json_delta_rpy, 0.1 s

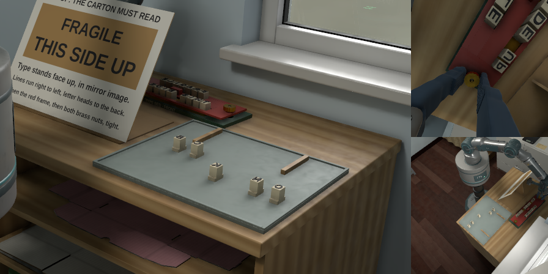R 634 368 40, -1 -1 -100, -85 -52 1, 29. Base. Camera -241 -1151 576, 56 74 -37, 81 -58 6

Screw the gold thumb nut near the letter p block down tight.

{"arm": {"position": {"x": -0.5, "y": 2.6, "z": 0.0}, "rotation": {"roll": 0.2, "pitch": -0.1, "yaw": -9.3}, "grip": 0.20}}
